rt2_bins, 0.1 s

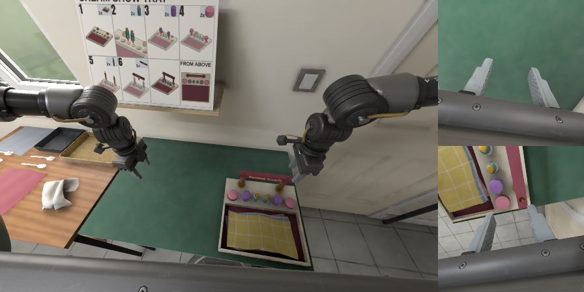R 412 -248 996, 0 0 -100, 100 -9 0, 49. L 425 322 951, 0 0 -100, 99 -10 0, 55. Base. Head 3 49. Camera 129 4 1444, 66 3 -75, 5 -100 0

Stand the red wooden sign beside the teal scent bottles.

0 124 119 129 128 128 128 141 128 128 128 128 128 128 127 128 128 128 128 128
